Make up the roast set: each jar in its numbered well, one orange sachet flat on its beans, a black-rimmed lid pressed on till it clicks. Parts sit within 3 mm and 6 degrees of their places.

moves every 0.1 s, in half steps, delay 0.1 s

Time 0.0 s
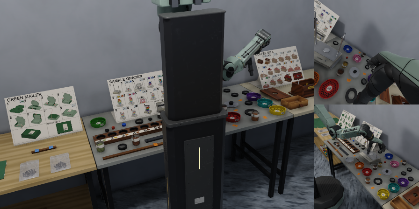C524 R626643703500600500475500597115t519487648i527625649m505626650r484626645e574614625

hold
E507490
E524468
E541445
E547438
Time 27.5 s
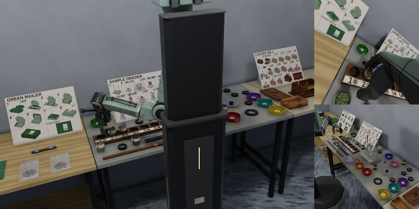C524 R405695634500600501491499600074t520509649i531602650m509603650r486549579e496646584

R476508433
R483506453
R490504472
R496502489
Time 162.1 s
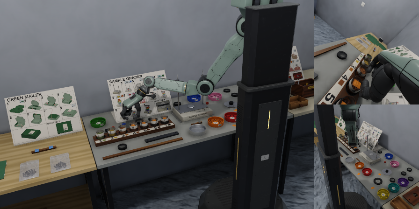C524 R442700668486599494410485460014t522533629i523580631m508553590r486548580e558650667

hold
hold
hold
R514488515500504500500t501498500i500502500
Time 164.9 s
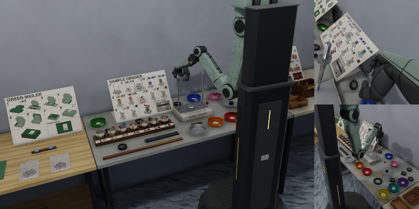C524 R533671751493600505425492566017t522531629i523582631m508553590r486548580e601664670

R597512533499532496500
R599516526499532496500
R600518521498532497500
R601522515496530495500
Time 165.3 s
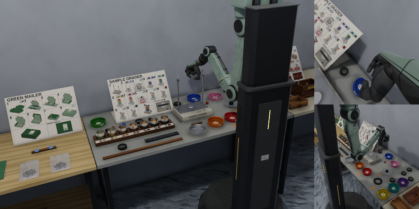C524 R552673757495600505440493580017t522531629i523582631m508553590r486548580e605665666

R601528509496530495500
R599530506496530495500
R599534503496530495500
R598536502495532497500
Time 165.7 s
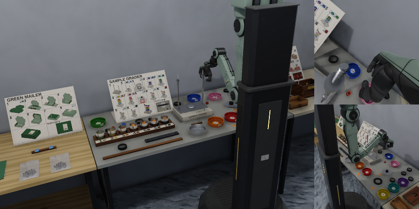C524 R574679759498600503460497592017t522531629i523582631m508553590r486548580e609665659

R596538499495532497500
R587538498498530497500
R574534498500526497500
R555528495500520497500
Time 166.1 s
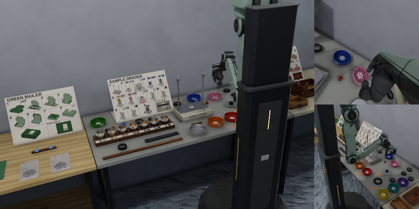C524 R595687759499600500482500598017t522531629i523582631m508553590r486548580e611665652

R536520497500514497500
R519510498
hold
hold
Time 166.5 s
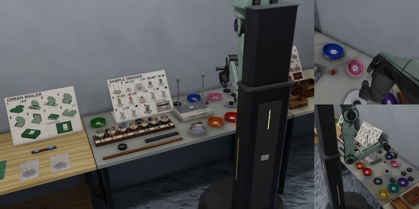C524 R604691758499600500493500600017t522531629i523582631m508553590r486548580e611665648

hold
B500500498
B499500494
R501500502500502500500 B498500487
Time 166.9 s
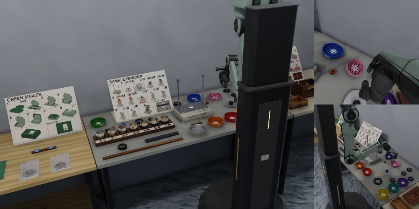C524 R604691758500600500493500600017t522531629i523582631m508553590r486548580e611665648

B497500479
B496500472
B495500466
B494500460
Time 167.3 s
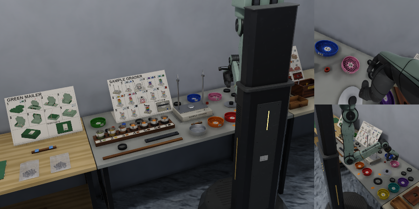C524 R612691757500600500500500600017t522531629i523582631m508553590r486548580e612665647

B494500454
B493500449
B492500445
R501500498 B492500441
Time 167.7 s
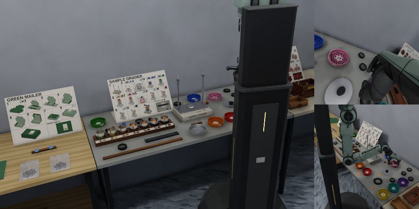C524 R629691754500600500514500599017t522531629i523582631m508553590r486548580e614665645

B491501438
B491501436
B491501435
R502500501 B491501434
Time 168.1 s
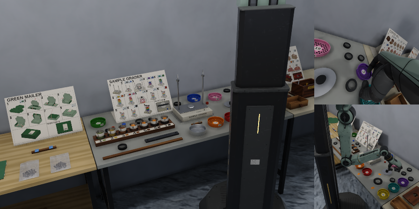C524 R653691745500600500532500595017t522531629i523582631m508553590r486548580e617665641

B490501433
B490501434
B491501436
B491501438
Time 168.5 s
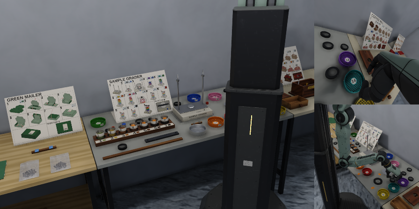C524 R676691731500600500551500586017t522531629i523582631m508553590r486548580e619665637

B491501441
B492501445
B493500449
R498500500 B494500454
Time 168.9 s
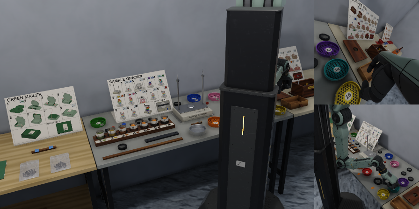C524 R693691715500600500566500575017t522531629i523582631m508553590r486548580e620665632

B494500459
B495500464
B496500471
R500500502 B497500478
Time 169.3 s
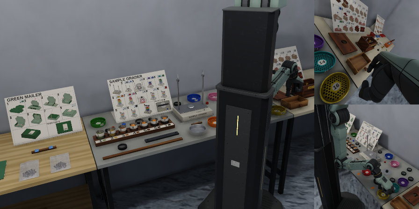C524 R703691701500600500575500566017t522531629i523582631m508553590r486548580e621665629

B498500484
R498500502 B499500491
B498500497
B493500498
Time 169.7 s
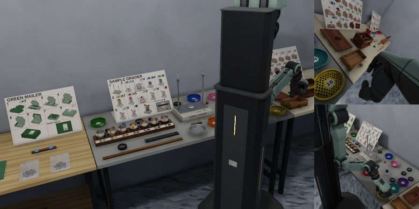C524 R707691696500600500579500562017t522531629i523582631m508553590r486548580e621665628

B485500497
B477500495
B469500492
B462501490
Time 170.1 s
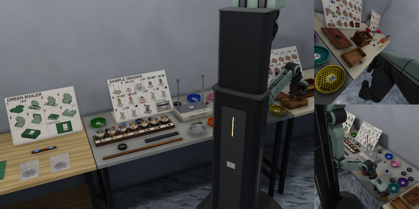C524 R704691691500600500579500561017t522531629i523582631m508553590r486548580e617665623

B455501488
B450501488
B446501487
B442501485
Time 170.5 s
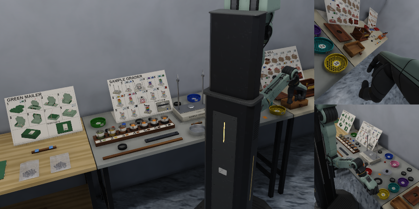C524 R694691672500600500582500558017t522531629i523582631m508553590r486548580e604665608

B440501484
B439501484
B440501484
B441501484
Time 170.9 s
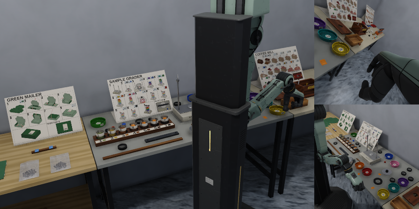C524 R679691648500600500584500554017t522531629i523582631m508553590r486548580e586665589

B444501485
B447501486
B452501488
B458500489
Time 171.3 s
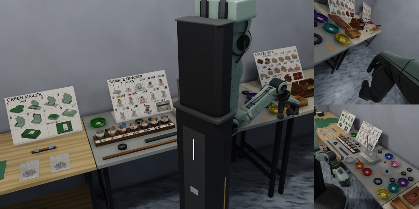C524 R664691626500600500587500550017t522531629i523582631m508553590r486548580e568665571

B464500491
B471500492
B479500494
B488500496
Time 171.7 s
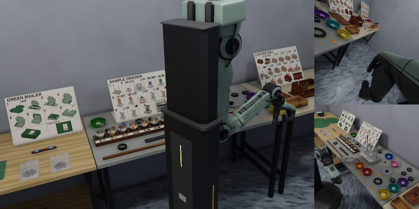C524 R653691612500600500588500547017t522531629i523582631m508553590r486548580e556665560

hold
B500500504
B500500512
B500500520
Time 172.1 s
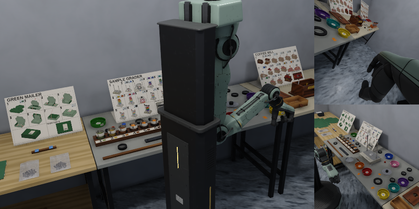C524 R651691610500600500588500547017t522531629i523582631m508553590r486548580e554665558

B500500528
B500500536
R500500502 B500500543
B500500548
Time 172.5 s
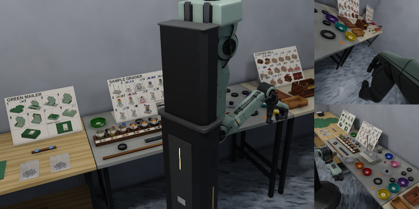C524 R645691619500600500584500554017t522531629i523582631m508553590r486548580e553665559

R498500502500498500500 B500500553
B500500558
B500500562
B500500564
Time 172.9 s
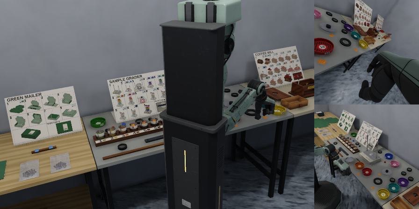C524 R632691635500600500574500568017t522531629i523582631m508553590r486548580e551665561

B500500565
B500500565
B500500564
B500500562
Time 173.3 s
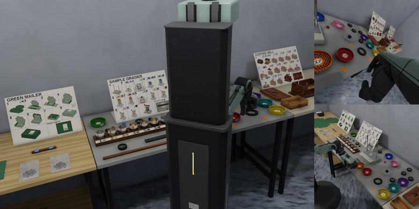C524 R613691651500600500559500581017t522531629i523582631m508553590r486548580e548665562

B500500559
B500500556
B500500551
B500500545
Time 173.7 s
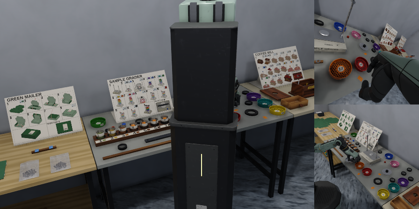C524 R593691662500600500543500591017t522531629i523582631m508553590r486548580e545665563

B500500539
B500500532
R503500499 B500500524
B500500516
